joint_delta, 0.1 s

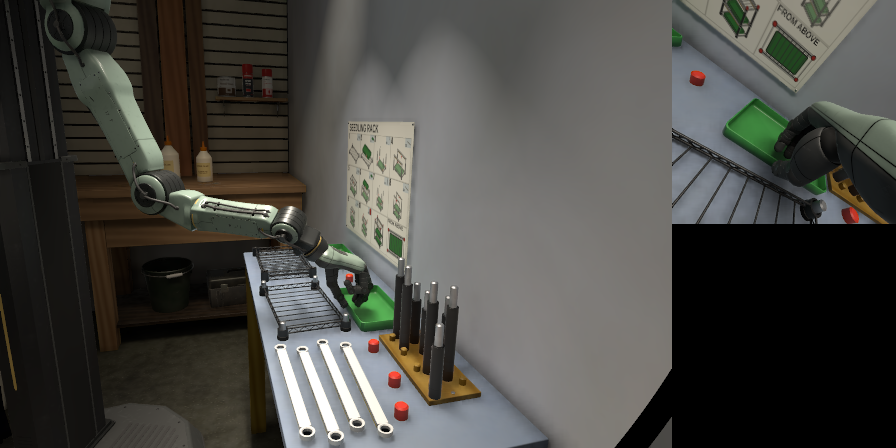R joints 8 19 67 28 -48 -41, 722 6 37, 15 6 -99, 92 36 16, 14, tips 20 40 149, 31 73 150, 8 73 150, -13 48 80. Torso joints 719. Base. Camera 784 -1015 476, -10 97 -23, 99 10 2

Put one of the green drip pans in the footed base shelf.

R498507479505514492499t500500500i500500499m500499500r500500500 B500500500
